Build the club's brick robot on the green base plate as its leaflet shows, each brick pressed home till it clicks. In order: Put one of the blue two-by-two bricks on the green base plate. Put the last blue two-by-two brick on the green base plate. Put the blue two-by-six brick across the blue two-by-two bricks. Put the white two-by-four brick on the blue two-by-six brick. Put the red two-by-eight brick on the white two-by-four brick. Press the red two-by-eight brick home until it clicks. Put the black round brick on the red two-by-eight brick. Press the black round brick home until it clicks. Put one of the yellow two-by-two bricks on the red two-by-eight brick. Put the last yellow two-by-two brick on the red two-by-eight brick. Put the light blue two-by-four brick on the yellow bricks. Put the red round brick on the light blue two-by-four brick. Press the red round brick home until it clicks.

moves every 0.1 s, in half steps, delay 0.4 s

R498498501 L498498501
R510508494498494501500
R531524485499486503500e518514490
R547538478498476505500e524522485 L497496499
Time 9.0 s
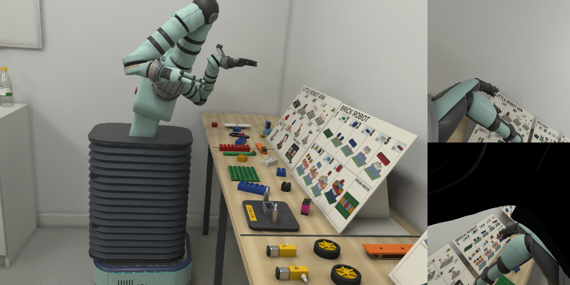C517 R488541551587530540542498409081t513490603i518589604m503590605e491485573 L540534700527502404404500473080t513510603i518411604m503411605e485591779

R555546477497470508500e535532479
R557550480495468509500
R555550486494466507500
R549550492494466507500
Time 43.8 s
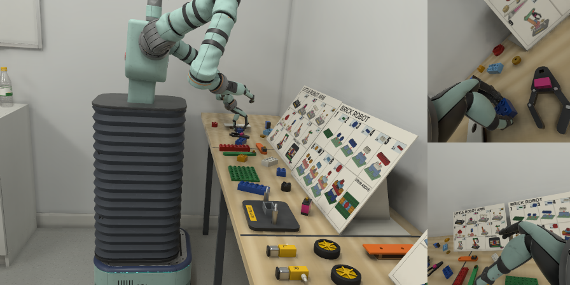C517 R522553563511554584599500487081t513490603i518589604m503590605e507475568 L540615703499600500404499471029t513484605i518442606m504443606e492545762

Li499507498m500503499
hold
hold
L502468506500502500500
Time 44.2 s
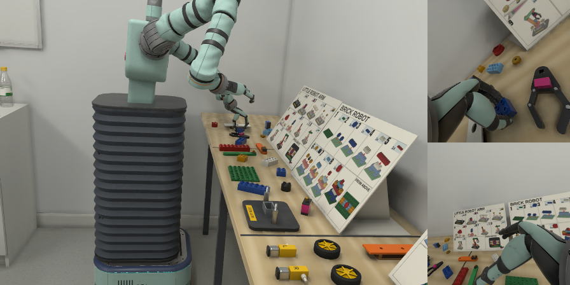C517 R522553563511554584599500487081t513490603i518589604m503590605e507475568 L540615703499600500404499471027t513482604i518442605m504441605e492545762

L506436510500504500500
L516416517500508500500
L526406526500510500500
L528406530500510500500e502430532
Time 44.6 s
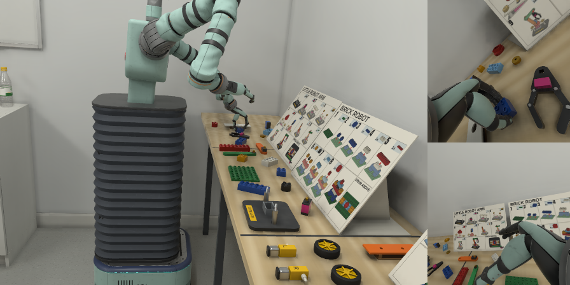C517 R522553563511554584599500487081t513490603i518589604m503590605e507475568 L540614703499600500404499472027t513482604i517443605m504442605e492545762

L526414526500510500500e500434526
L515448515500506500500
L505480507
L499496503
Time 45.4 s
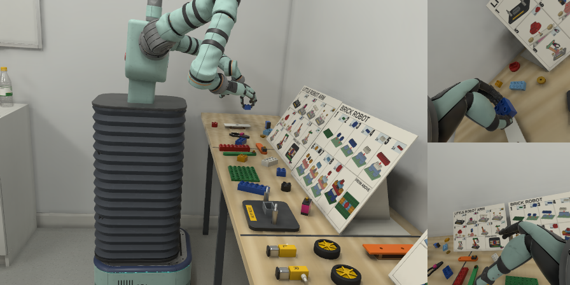C517 R522553563511554584599500487081t513490603i518589604m503590605e507475568 L548586710500600500402500481027t513482604i517443605m504442605e492526772

B499494500
B497487500
B495481499
B493475499
B492469499
B490463499
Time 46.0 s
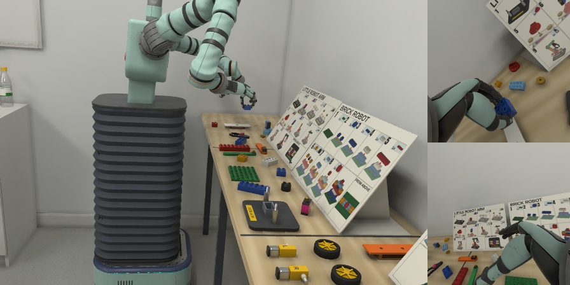C517 R522553562511554583599500487081t513490603i518589604m503590605e507475567 L548587709500600500402500481027t513482604i517443605m504442605e492526771

B489457499
B488453499
B487448499
B486444498
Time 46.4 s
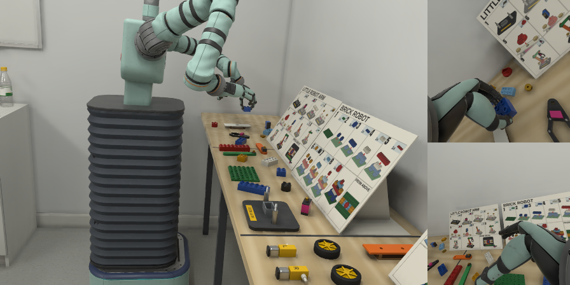C517 R520553551511554584599500487081t513490603i518589604m503590605e505475556 L546586698500600500402500482027t513482604i517443605m504442605e491526759

B485440498
B484437498
B483435498
B482433498
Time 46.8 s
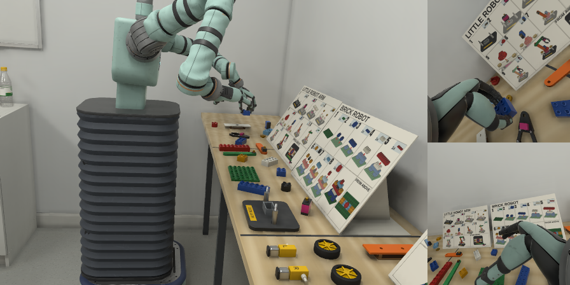C517 R516553526511554583599500487081t513490603i518589604m503590605e502475534 L543586673500600500402500482027t513482604i517443605m504442605e488526738

B482432498
B483432498
B483431498
Lt500491498i500506499 B483432498
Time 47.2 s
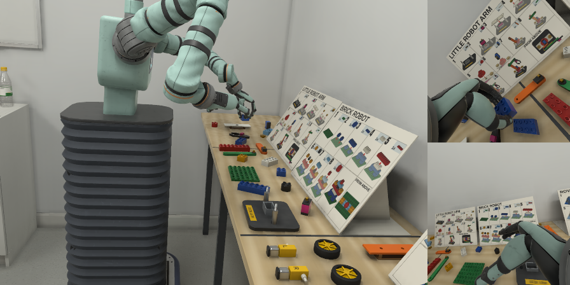C517 R511553496512554583599500486081t513490603i518589604m503590605e497475505 L539586643500600500402500483027t513482604i517443605m504442605e485526709

B483433499
B483435499
B484438498
B484440498
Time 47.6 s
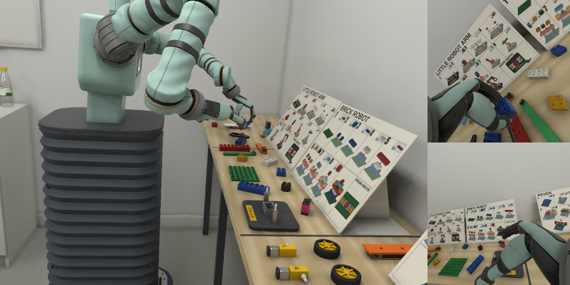C517 R506553468512554583599500486081t513490603i518589604m503590605e492475474 L535586615500600500401500483027t513482604i517443605m504442605e481526678

B485444498
B487449499
B488453499
B489457499
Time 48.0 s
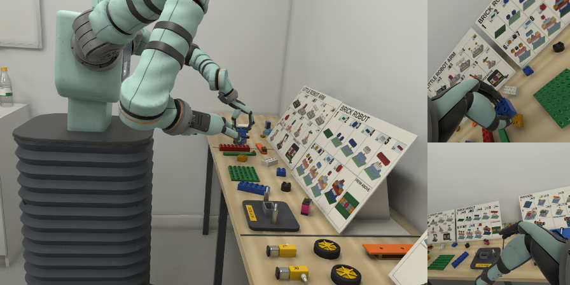C517 R501553434513554583599500485081t513490603i518589604m503590605e487475444 L530586581500600500401500484027t512482604i518442605m504442605e477526648

B491463499
B493469499
B494475499
B495482499
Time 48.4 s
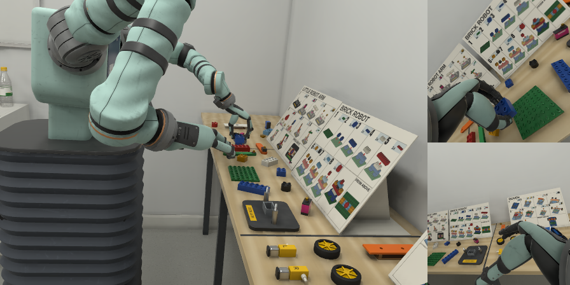C517 R497553411513554583599500485081t513490603i518589604m503590605e483474420 L527586558500600500401500484027t512482604i518442605m504442605e473526624

B497488500
B498494500
hold
hold
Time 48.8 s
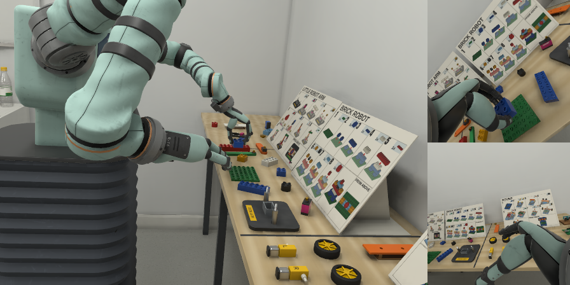C517 R494554397513554583599500484081t513490603i518589604m503590605e480474405 L525586544500600500401500484027t512482604i518442605m504442605e471526609

hold
hold
hold
L508516508500504500500
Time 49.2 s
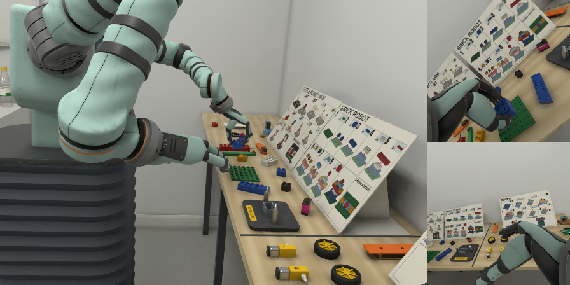C517 R494553395513554583599500484081t513490603i518589604m503590605e480474401 L524586542500600500401500484027t512482604i518442605m504442605e470526605

L520536517500506500500
L532554525500510500500
L536566528500512500500
L525566522499510498500
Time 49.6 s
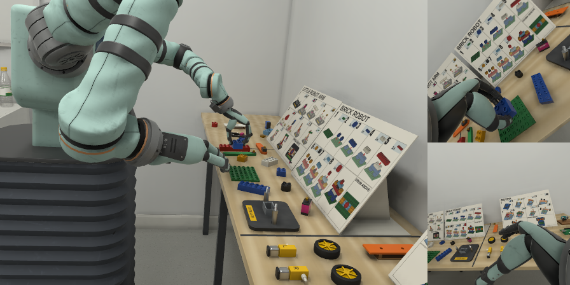C517 R494553395513554583599500484081t513490603i518589604m503590605e479475401 L525587542500600500401500485027t512482604i518443605m504442605e471526605

L512558512499506498500
L504544505
L498528501
L496514502
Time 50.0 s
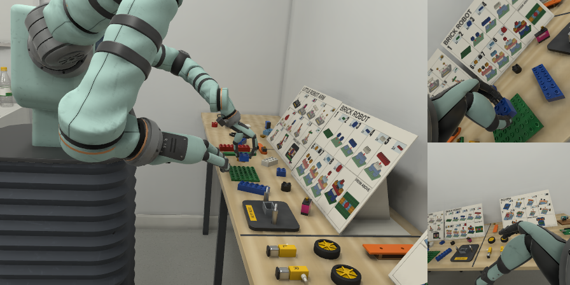C517 R494553395513554583599500484081t513490603i518589604m503590605e479475401 L532600547499600500400499492027t512482604i518443605m504442605e469531605

hold
hold
hold
hold
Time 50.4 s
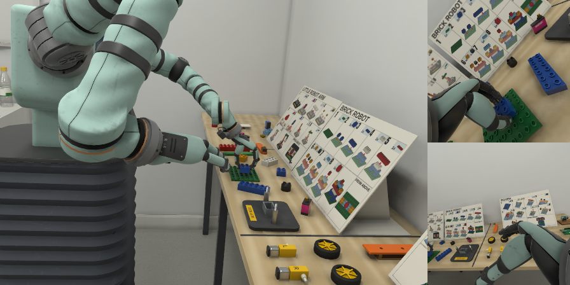C517 R494553395513554583599500484081t513490603i518589604m503590605e479475401 L533609548499600500400499494027t512482604i518443605m504442605e468538603

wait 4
L502504499
L503510497
L499510498e506502493
L498506501
L499502503
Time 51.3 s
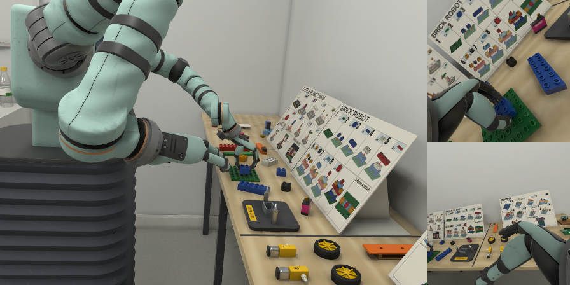C517 R494553395513554583599500484081t513490603i518589604m503590605e479475401 L533610548500600500400500494027t512482604i518443605m504442605e468538603

L498500501
hold
hold
hold
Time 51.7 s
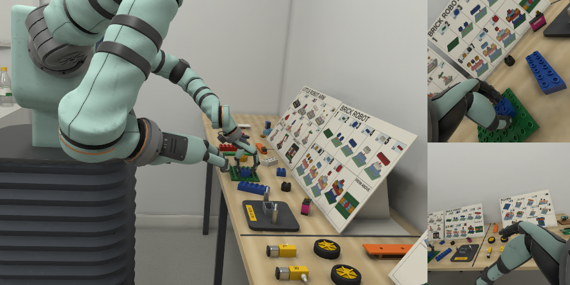C517 R494553395513554583599500484081t513490603i518589604m503590605e479475401 L534612548500600500400500494027t512482604i518443605m504442605e469539602

hold
L496500502t502487498i500509498m500504499
Lt503474492i500518494m500509497
L498504501t505461483i499527489m500513495
L498508501t506460481i499528488m500514495
L498510501t506459480i498528487m500515494
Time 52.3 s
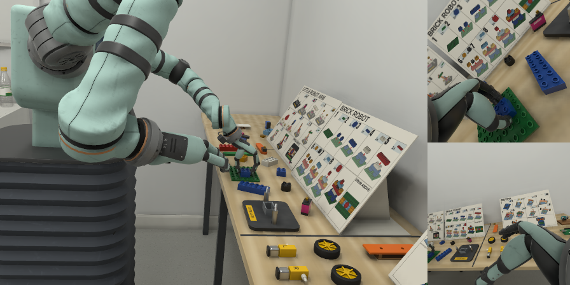C517 R494553395513554583599500484081t513490603i518589604m503590605e479475401 L534612547500600500400500494027t512482604i518443605m504442605e469539602

L498512501
L497512503t506460481m501514495
L497514503t505463483i499525489m501513496
Lt505465485i499524490m501512496
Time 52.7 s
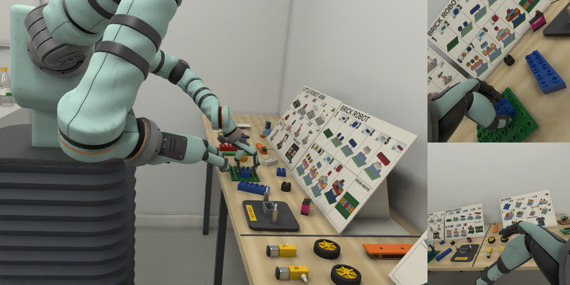C517 R493553395513554583599500484081t513490603i518589604m503590605e479475401 L534613547500600500400500494025t512481604i517443605m503443604e469539601

Lt504467487i498522492m501510497
Lt503469488i497521492
Lt503470489i499520493m501509497
hold
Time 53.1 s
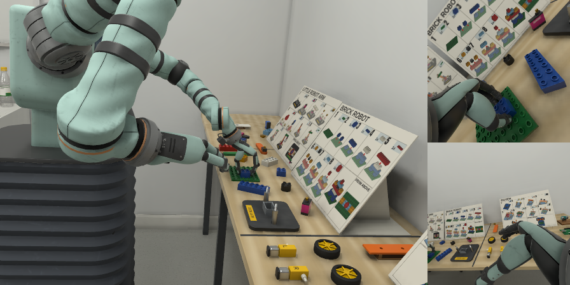C517 R493553395513554583599500484081t513490603i518589604m503590605e480475401 L534614548500600500400500494025t512481604i518444605m503443604e469540601

Lt504471490
Lt502478493i499515495m500507498
L498508501t500492499i498505499m500502500
L498504501t499500500i499499500m500499500
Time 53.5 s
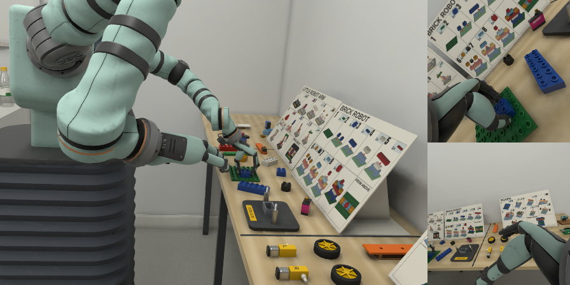C517 R493553395513554583599500484081t513490603i518589604m503590605e480475401 L534614547500600500400500494025t512481604i517444605m503443604e469540601

L496500502t499501500i499498500
L496498502t500501500i500498500m500498500
L496496502t500501500i500498500m500497500
Lt500505500i500495500m500494500
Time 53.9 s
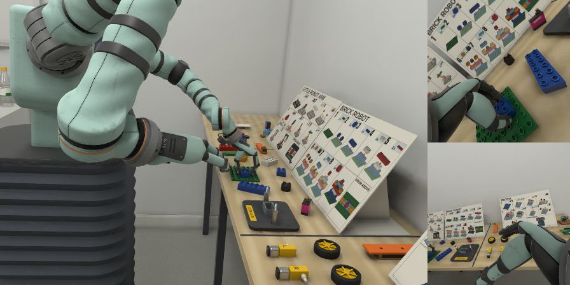C517 R494553395513554583599500484081t513490603i518589604m503590605e480475401 L534614548500600500400500494027t512483604i518444605m504443605e469540601

Lt500509500i500490500m500490500
Lt501506500m500493501
hold
Lt501500500i500498500m500499500
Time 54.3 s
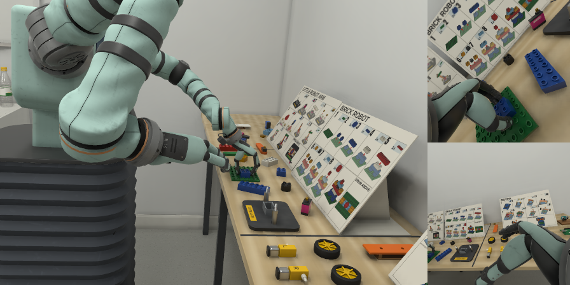C517 R494553395513554583599500484081t513490603i518589604m503590605e479475401 L534614548500600500400500494031t512485604i518441605m504440605e469540601

Lt500499500
hold
hold
L498472501
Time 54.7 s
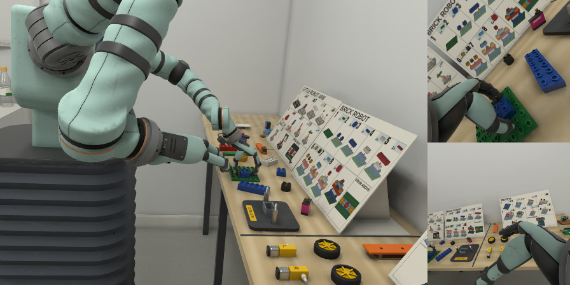C517 R494553395513554583599500484081t513490603i518589604m503590605e479475401 L534614548500600500400500494046t513491604i518432605m504432605e469540602

L506452504500502500500
L534454518500508500500
L561466533498512501500t500497500i500503500m500502500
L577478539498516501500t500494500m500501500
L580486540499518498500t501481497i500512498m500506499e525478477
L572492537499514498500t500496500i500503500m500501500
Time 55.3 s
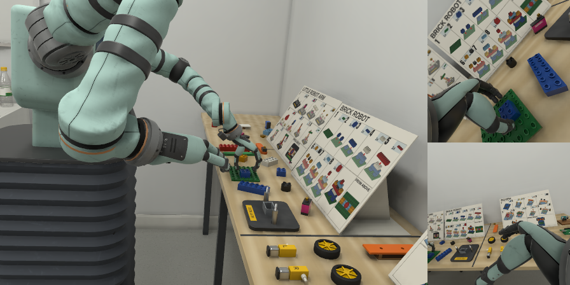C517 R494553395513554583599500484081t513490603i518589604m503590605e479475401 L534608548500600500400500495046t513490604i518431605m504432605e469537603

L558494530499510498500t500503500i500499500m500501500
L540496522499508498500m500499501
L527496517
L512498508502502499500
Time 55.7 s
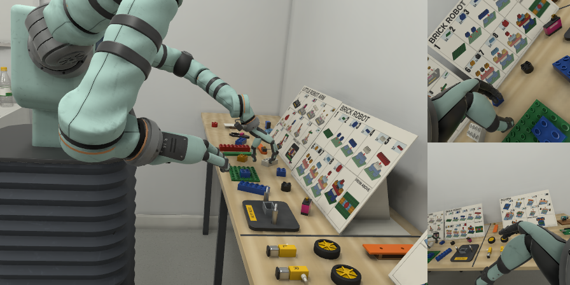C517 R494553395513554583599500484081t513490603i518589604m503590605e479475401 L550604556499600500400499506036t513484604i518436605m504434605e473531600

L502498504
hold
L498498501499500498500
hold
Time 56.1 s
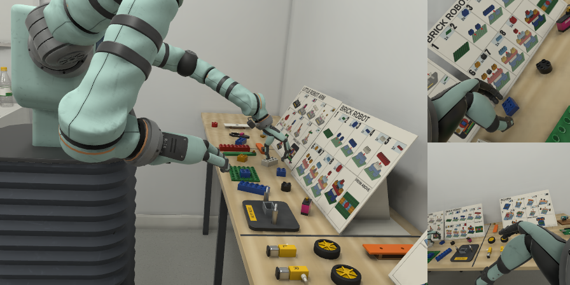C517 R494553395513554583599500484081t513490603i518589604m503590605e479475401 L561603561500600499401500512038t513486604i518435605m504435605e477531595

hold
hold
hold
hold
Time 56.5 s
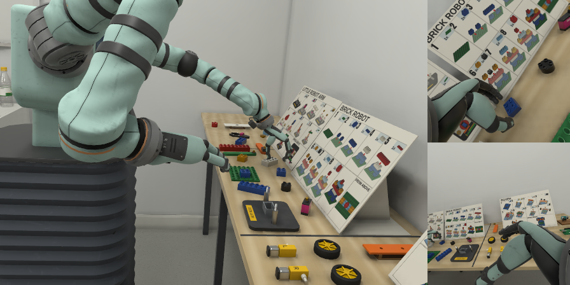C517 R494553395513554583599500484081t513490603i518589604m503590605e479475401 L562603561500600500401500513039t513487604i518435605m504435605e477531595

L496498500
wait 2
L496496502
hold
L508508499
L529526497501500502500
L531536496
L514536496
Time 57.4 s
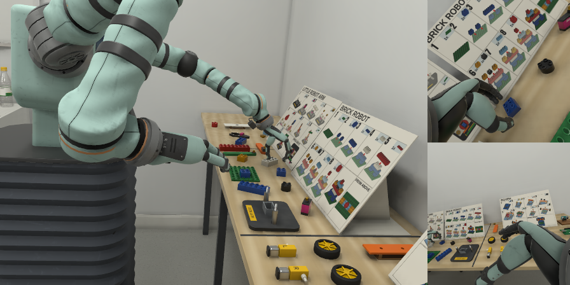C517 R494553395513554583599500484081t513490603i518589604m503590605e479475401 L561604561500600500401500513039t513487604i518435605m504435605e477531595

L500528500
L496518502
L496508502499500498500
L496502502
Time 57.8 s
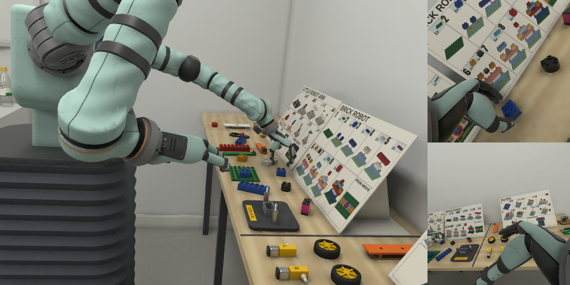C517 R494553395513554583599500484081t513490603i518589604m503590605e479475401 L566609560499600500401499513039t513487604i518435605m504435605e480535587

hold
hold
Lt500497500i500503500m500503500
Lt500495500i500505500m500505500
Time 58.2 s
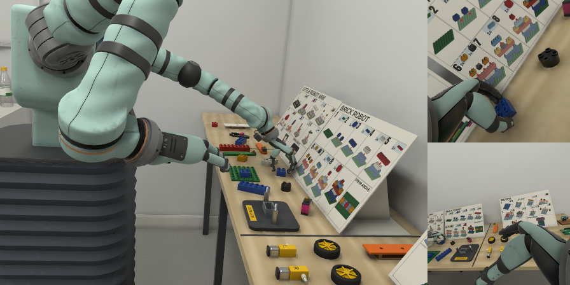C517 R494553395513554583599500484081t513490603i518589604m503590605e479475401 L567614560499600500401499513039t513487604i518435605m504435605e480539584

Lm500505500
Lt500496500i500504500m500505500
Lt500496500i500504500m500505500
Lt500501500i500504500m500505500
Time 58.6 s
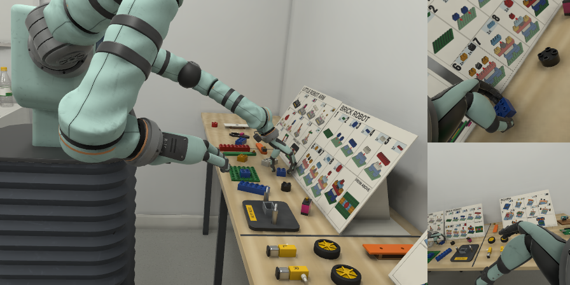C517 R494553395513554583599500484081t513490603i518589604m503590605e479475401 L567614560500600500401500513037t513486604i518436605m504436605e480539584

Lt500499500i500501500m500501499
Lt500494499i500502499m500501499
Lt501488498i500503499m500501499
Li500504499m500502499
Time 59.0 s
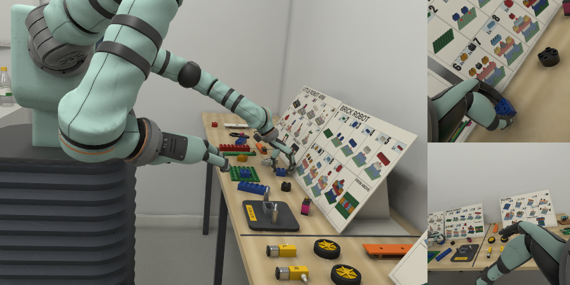C517 R494553395513554583599500484081t513490603i518589604m503590605e479475401 L567614560500600500401500513029t513482604i518440605m504441606e480539584

Li500505499m500504499
Li500506499m500505499
hold
hold
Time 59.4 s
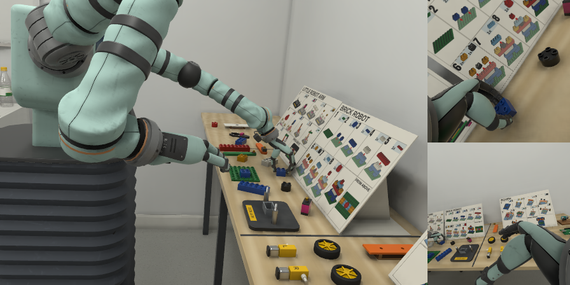C517 R494553395513554583599500484081t513490603i518589604m503590605e479475401 L567614560500600500401500513028t513481604i518441605m504441605e480539584

L490470498
L479444491
L451438477
L424446465
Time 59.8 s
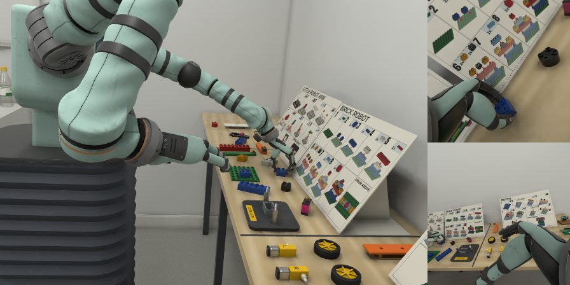C517 R494553395513554583599500484081t513490603i518589604m503590605e479475401 L567614560500600500401500513027t513481604i518441605m504441605e480539584

L408456467500494500500e475464558
L401466481499488503500
L406480518499486503500
L417496550499484503500
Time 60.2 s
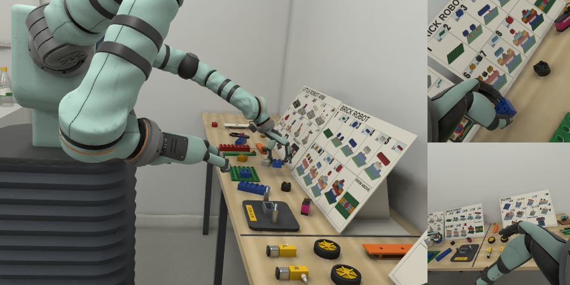C517 R494553395513554583599500484081t513490603i518589604m503590605e479475401 L559604556500600500401500513027t513481604i518441605m504441605e478533593

L439524552499486503500
L462548540500490500500
L481550521500494500500
L492536506
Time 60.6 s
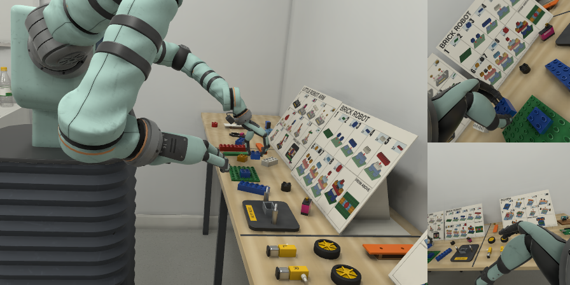C517 R494553395513554583599500484081t513490603i518589604m503590605e479475401 L539598556501600500400501504027t513481604i518441605m504441605e470527606

L496518502501500502500
hold
L497498499
hold
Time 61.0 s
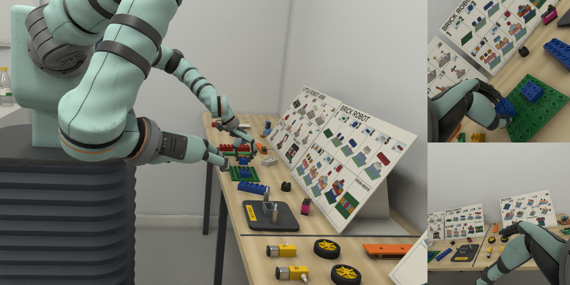C517 R494553396513554583599500484081t513490603i518589604m503590605e479475401 L532608563500600500400500497027t513481604i518441605m504441605e463531612

hold
hold
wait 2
Lt499491498
hold
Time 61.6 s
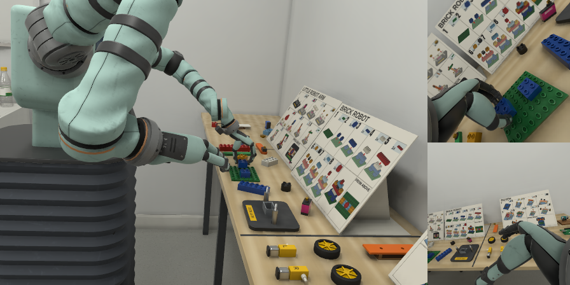C517 R494553395513554583599500484081t513490603i518589604m503590605e479475401 L532610563499600500400499497027t513481604i518441605m504441605e463533611

hold
L499502503
L501508502
L500508500
L498506501
L496504502
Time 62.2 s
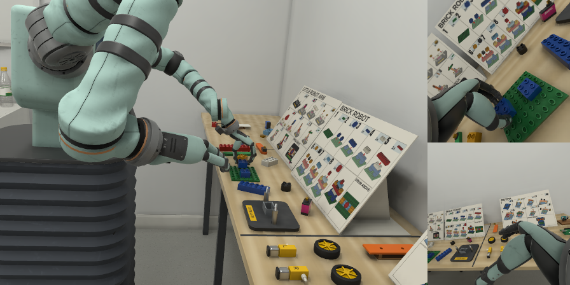C517 R494553395513554583599500484081t513490603i518589604m503590605e479475401 L532610563499600500400499497027t512481604i518441605m504441606e463533611

hold
L498500501
L498500501500502500500
L498498501
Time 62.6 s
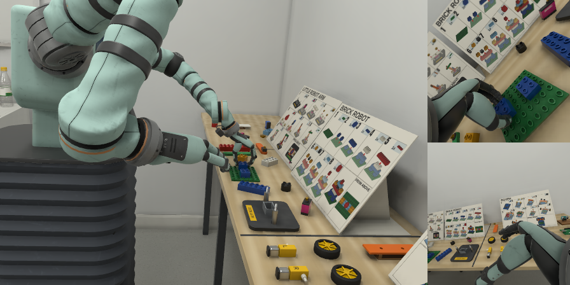C517 R494553395513554583599500484081t513490603i518589604m503590605e479475401 L533612563499600500400499497027t512481604i518441605m504441606e463534611

Lt501491498i499505499
hold
hold
L498500501t502481495i500512497m500507498
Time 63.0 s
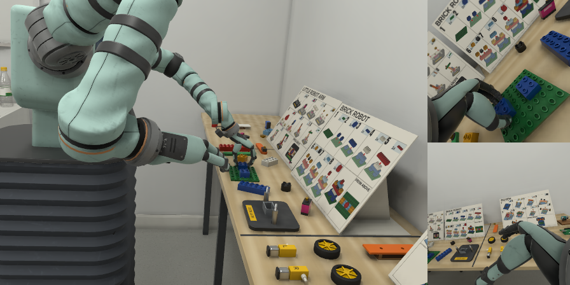C517 R494553395513554583599500484081t513490603i518589604m503590605e479475401 L533612563499600500400499498027t512481604i518441605m503441605e463534611

Lt504467487i500521493m500512495
L498504501t505460480i499526489m501515493
L498508501t505460480m501515494
L498508501t505459480i496526489
L498512501m499515495
L498514501t505460480i491523490m499514495
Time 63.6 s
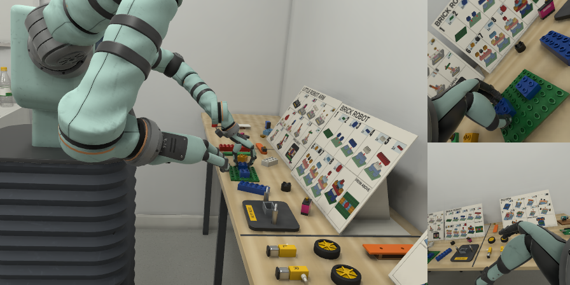C517 R494553395513554583599500484081t513490603i518589604m503590605e479475401 L533612563499600500400499498025t513480604i519442605m503442605e463534611

L498514501t505462483i493522491m499513496
Lt506465485i496521492m500512496
Lt505466486i500521493
Lt504467487i499520493
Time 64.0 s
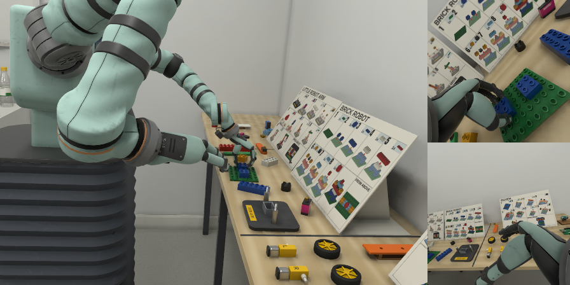C517 R493553395513554583599500484081t513490603i518589604m503590605e479475401 L533613563500600500400500498025t513481604i523444605m504443605e463535610

Lt504468487
Li499519493
Lt504469488m500511496
Lt503476492i499514495m500509497
